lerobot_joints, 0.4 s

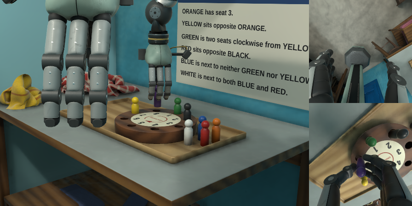R joints 105 38 124 62 55 29 64, 402 -733 93, 0 1 -100, -17 99 0, 18, tips 0 -18 145, 23 14 146, 0 18 147, -23 14 146. L joints 120 5 -112 97 -67 27 -88, 484 -31 253, 0 0 -100, 0 -100 0, 126, tips 0 76 145, 23 -74 147, 0 -74 147, -23 -74 147. Torso joints 742. Camera 404 419 359, 1 -97 -25, -100 -1 1
{"right_j1.pos": 104.7, "right_j2.pos": 38.3, "right_j3.pos": 124.5, "right_j4.pos": 62.3, "right_j5.pos": 54.7, "right_j6.pos": 29.0, "right_j7.pos": 63.8, "right_grip.pos": 14, "right_thumb_x.pos": 0.0, "right_thumb_y.pos": -17.7, "right_thumb_z.pos": 144.7, "right_index_x.pos": 23.0, "right_index_y.pos": 14.0, "right_index_z.pos": 145.6, "right_middle_x.pos": 0.0, "right_middle_y.pos": 18.1, "right_middle_z.pos": 146.7, "right_ring_x.pos": -23.0, "right_ring_y.pos": 14.0, "right_ring_z.pos": 145.6, "left_j1.pos": 119.7, "left_j2.pos": 4.7, "left_j3.pos": -111.7, "left_j4.pos": 97.4, "left_j5.pos": -67.2, "left_j6.pos": 26.9, "left_j7.pos": -87.6, "left_grip.pos": 100, "left_thumb_x.pos": 0.0, "left_thumb_y.pos": 75.7, "left_thumb_z.pos": 144.9, "left_index_x.pos": 23.0, "left_index_y.pos": -74.1, "left_index_z.pos": 146.5, "left_middle_x.pos": 0.0, "left_middle_y.pos": -74.1, "left_middle_z.pos": 146.5, "left_ring_x.pos": -23.0, "left_ring_y.pos": -74.1, "left_ring_z.pos": 146.5, "t1.pos": 741.9}

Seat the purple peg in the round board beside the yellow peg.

{"right_j1.pos": 103.5, "right_j2.pos": 39.9, "right_j3.pos": 125.9, "right_j4.pos": 59.5, "right_j5.pos": 54.2, "right_j6.pos": 29.7, "right_j7.pos": 64.3, "right_grip.pos": 2, "right_thumb_x.pos": 0.0, "right_thumb_y.pos": -14.2, "right_thumb_z.pos": 143.7, "right_index_x.pos": 23.0, "right_index_y.pos": 13.9, "right_index_z.pos": 145.7, "right_middle_x.pos": 0.0, "right_middle_y.pos": 12.6, "right_middle_z.pos": 145.0, "right_ring_x.pos": -23.0, "right_ring_y.pos": 13.9, "right_ring_z.pos": 145.7, "left_j1.pos": 119.7, "left_j2.pos": 4.7, "left_j3.pos": -111.7, "left_j4.pos": 97.3, "left_j5.pos": -67.2, "left_j6.pos": 26.9, "left_j7.pos": -87.6, "left_grip.pos": 100, "left_thumb_x.pos": 0.0, "left_thumb_y.pos": 75.8, "left_thumb_z.pos": 144.9, "left_index_x.pos": 23.0, "left_index_y.pos": -74.1, "left_index_z.pos": 146.5, "left_middle_x.pos": 0.0, "left_middle_y.pos": -74.1, "left_middle_z.pos": 146.5, "left_ring_x.pos": -23.0, "left_ring_y.pos": -74.1, "left_ring_z.pos": 146.5, "t1.pos": 741.9}
